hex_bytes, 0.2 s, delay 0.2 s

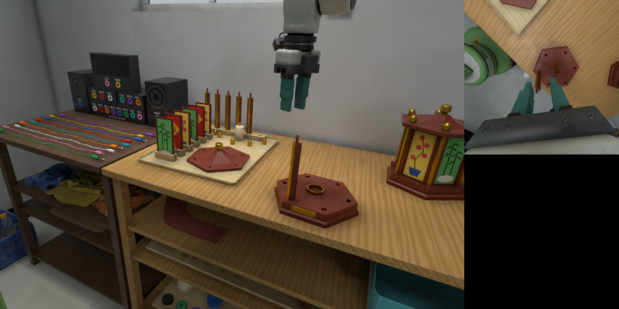R 149 153 678, 0 100 0, 84 0 54, 34. Base. Camera 415, 1 39 92, 100 -3 0

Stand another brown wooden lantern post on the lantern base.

A1D9247BF7F780674EA2C800800800
